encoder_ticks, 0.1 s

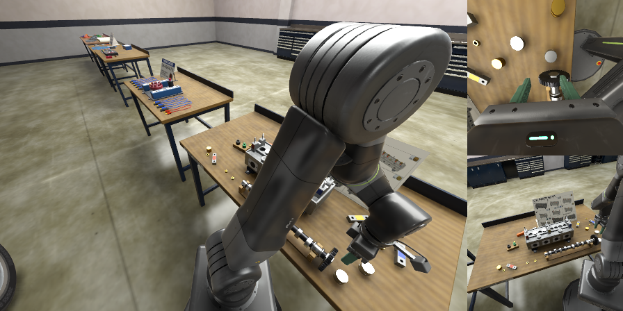R joints 74 25 108 1 47 -112, 100 -370 138, 1 1 -100, -61 79 0, 60. Torso joints 453. Base. Camera -86 -3 703, 75 -1 -66, -2 -100 0
2890,2334,3276,2055,2584,770,60,453,0,0,2048

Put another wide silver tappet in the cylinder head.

2932,2393,3297,2049,2503,732,60,453,0,0,2048
